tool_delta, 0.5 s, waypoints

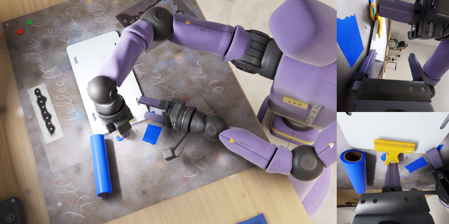R -178 1024 478, 13 98 -12, 81 -3 58, 0. L -121 1003 533, -93 6 36, -6 -100 2, 68. Camera 1053, -6 89 46, 100 7 0

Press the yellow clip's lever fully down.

R501500508500500500500 L500499500501500500501
